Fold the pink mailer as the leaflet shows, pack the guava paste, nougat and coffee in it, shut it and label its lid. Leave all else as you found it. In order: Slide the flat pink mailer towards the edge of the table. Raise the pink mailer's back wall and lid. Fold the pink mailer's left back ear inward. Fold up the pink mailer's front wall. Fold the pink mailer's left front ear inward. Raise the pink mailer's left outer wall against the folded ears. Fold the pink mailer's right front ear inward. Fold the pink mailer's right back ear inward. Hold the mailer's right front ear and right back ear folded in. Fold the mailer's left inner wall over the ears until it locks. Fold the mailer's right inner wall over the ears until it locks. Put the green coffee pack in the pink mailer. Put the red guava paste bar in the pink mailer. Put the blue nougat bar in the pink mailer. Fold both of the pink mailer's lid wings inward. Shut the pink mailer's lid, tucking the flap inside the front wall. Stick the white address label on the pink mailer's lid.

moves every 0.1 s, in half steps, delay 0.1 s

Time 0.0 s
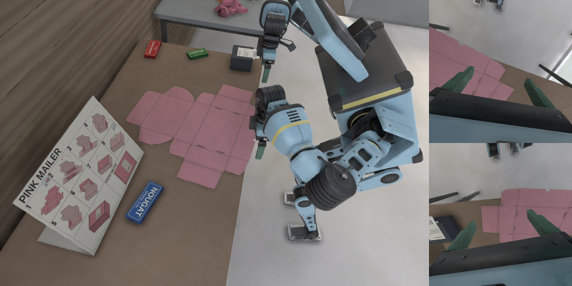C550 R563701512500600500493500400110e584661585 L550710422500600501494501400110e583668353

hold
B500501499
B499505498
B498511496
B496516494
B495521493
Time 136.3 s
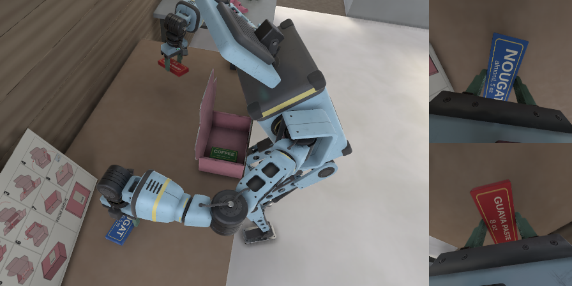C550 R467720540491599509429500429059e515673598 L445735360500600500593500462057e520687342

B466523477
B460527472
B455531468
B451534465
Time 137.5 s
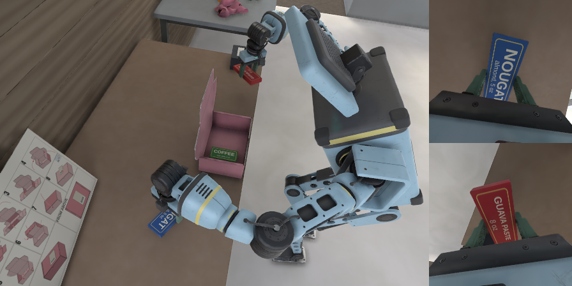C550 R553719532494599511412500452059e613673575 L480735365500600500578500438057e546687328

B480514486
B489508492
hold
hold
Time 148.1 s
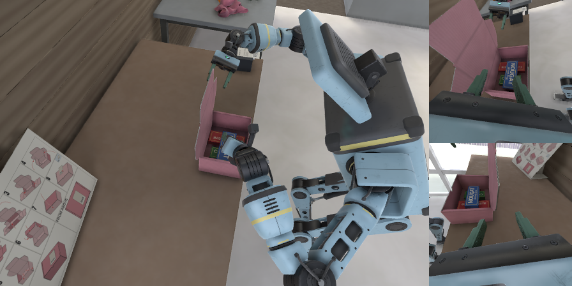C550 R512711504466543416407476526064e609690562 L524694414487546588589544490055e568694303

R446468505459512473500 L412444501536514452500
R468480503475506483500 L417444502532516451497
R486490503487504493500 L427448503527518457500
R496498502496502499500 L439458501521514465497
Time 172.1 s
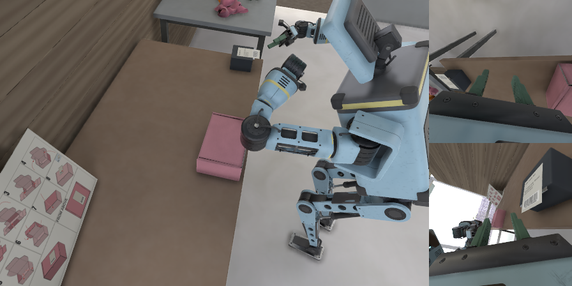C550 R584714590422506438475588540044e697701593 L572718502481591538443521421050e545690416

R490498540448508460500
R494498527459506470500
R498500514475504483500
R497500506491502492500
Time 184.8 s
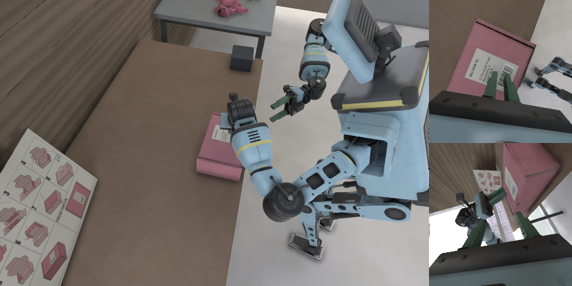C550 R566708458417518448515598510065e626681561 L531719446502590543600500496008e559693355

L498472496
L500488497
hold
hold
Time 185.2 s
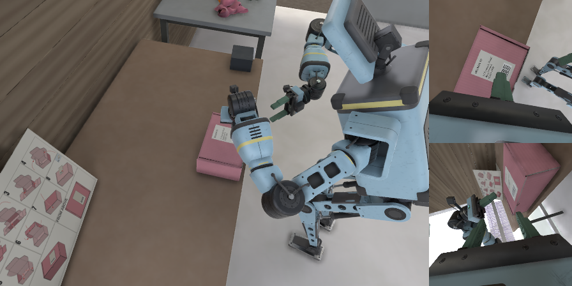C550 R566708459417518448515598510065e626681561 L531712445502590543600500495000e559691355

hold
B501501501
B502504503
B504507506
B507511510
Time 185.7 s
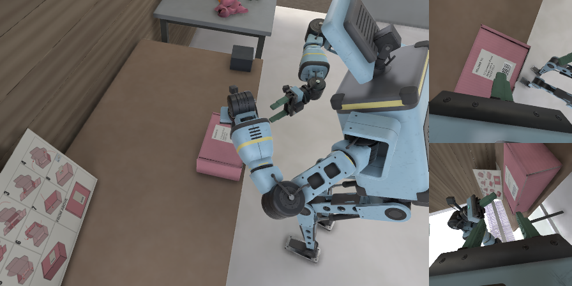C550 R565708457417518447515598510065e625681560 L530712443501591542600500496000e558691355

B509515513
L497502500 B511518516
B513521518
B515524521
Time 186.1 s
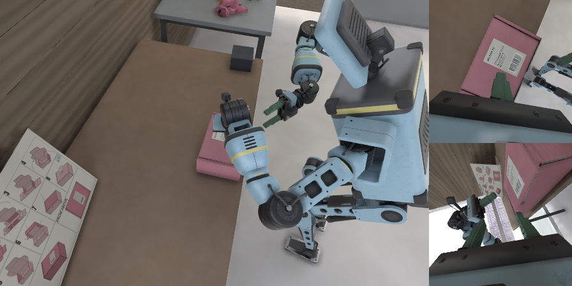C550 R559708450419518444515598510065e614681555 L524712435500590543600500500000e556691347

B517527524
B519530526
B520533528
B520534530
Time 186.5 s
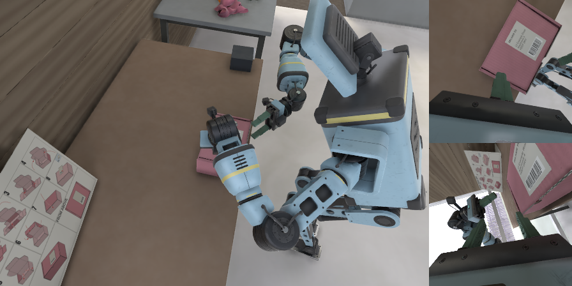C550 R544708433424518438514598512065e594681544 L511712415496590542600500508000e551691332

B521536531
B522537532
B523538533
B523538534
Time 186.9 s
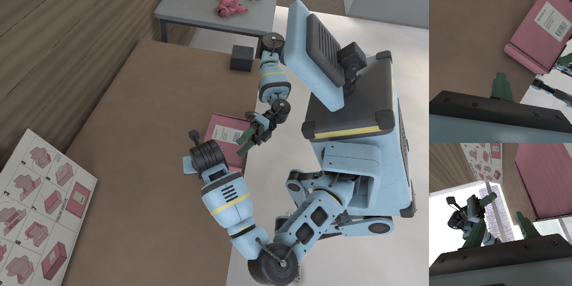C550 R530708411430518431513598513065e569681526 L498712390492590542598500518000e546691311

B523538534
B523538533
B522538532
B522537532
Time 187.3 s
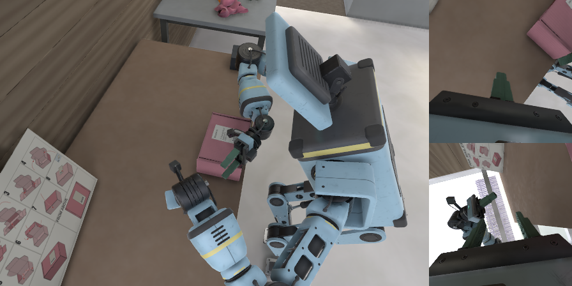C550 R517708386438518424511598514065e544681505 L488712362488590541596500528000e543691289

B521536531
B520534529
B519531527
B518529526
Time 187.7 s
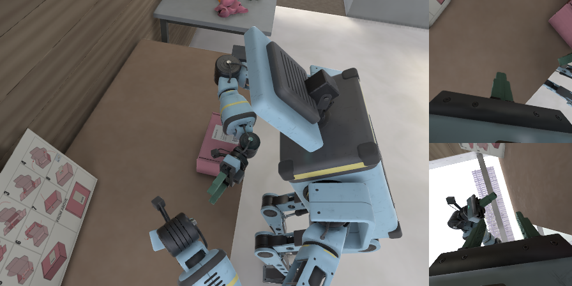C550 R507708362445518418510598515065e523681483 L481712335484590540593500537000e543691268

B516526523
B514523521
B512520518
R501500501 B511517515
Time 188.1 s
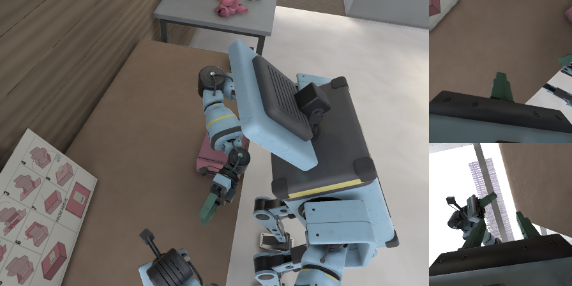C550 R502708345451518415509598516065e508681465 L477712316482590538590500543000e544691252

B509514512
B506510509
B504506505
hold
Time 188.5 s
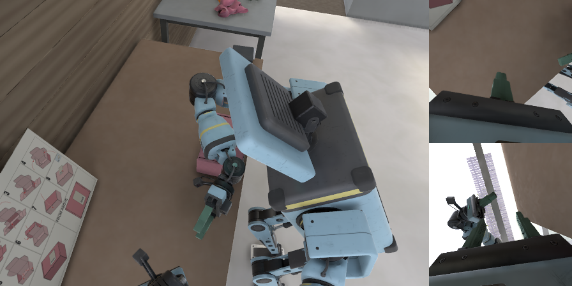C550 R500708336454518413509598516065e501681455 L476712306480590538589500546000e545691244

hold
hold
hold
hold
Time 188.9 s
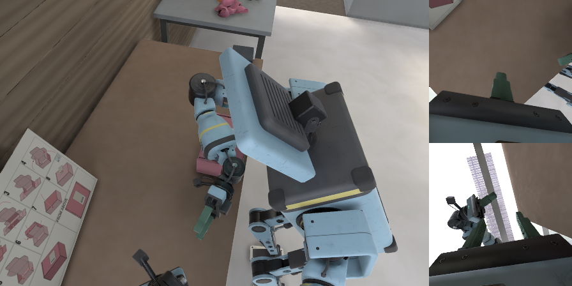C550 R500708336454518413508598516065e500681454 L476712306480590538589500546000e545691243

hold
hold
R493502505500502497460 L493502499500502503500
R483504512498506490460 L480504495497504506500
R463508528496512480460 L456510489495508514500
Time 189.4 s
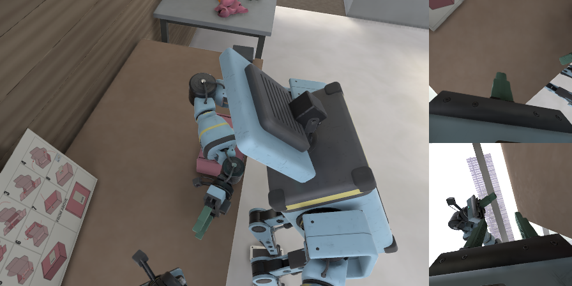C550 R499708336453519414510598516054e500681455 L475712306479590538589502545000e545691243

R442512545495518470460 L429516483492512523500
R426516559493524461467e512508558 L407522479490516532500
R418518565491530456500e513500556 L396524477487518537500
R413520567490532455500e515498552 L392524476485518540500
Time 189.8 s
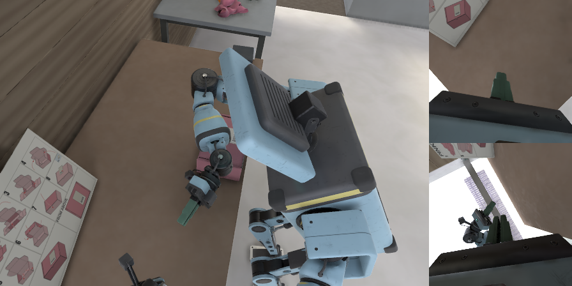C550 R485711347446528420537593507000e502683464 L458716302466587535591522535000e540694246

R412520568488534454500e516500548 L390526474480518542500
R412520571487538452500e514500538 L389524476479518543500
R415520571486542454500e513500533 L390522477478518542500
R415520571484544458500e511502526 L390524477475516539500
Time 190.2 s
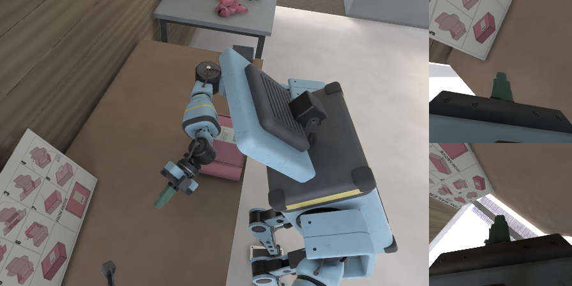C550 R466716363438541433566574484000e505683475 L434721297445578529583552518000e534698250

R415520571483546460500 L389522476473516541500
R415522571483548460500 L393524477473514538500
R415520571482550464500 L400520478476510535500
R415520574482552467500e500508500 L419516482480508528500
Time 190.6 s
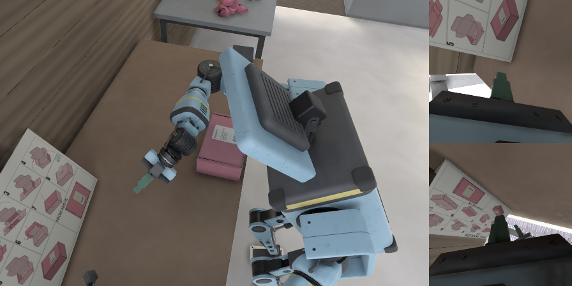C550 R447720379432554450573547450000e507684479 L410726292427565522566575496000e525703258

R416520573482552470500e497506494 L443512488485504519500
R416516573481552474500e495508490 L469504493492502512500
R418518571479554478500e494512486 L487500496
R415516571481554482500e491512478
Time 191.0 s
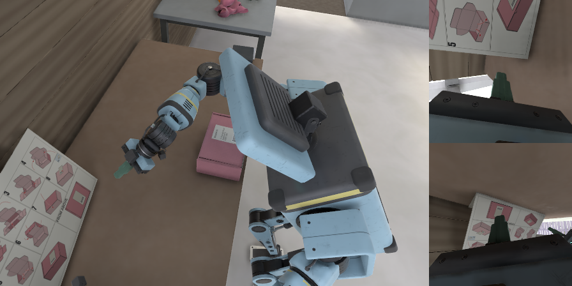C550 R428724395429563469554521419000e507687478 L399729289421558519556582487000e519705265

R419518570482550484500e489512474 L499500501499500501500
R425514564485546486500e489508468
R434514556487540488500e487506464 L500500500
R456508538490528493500
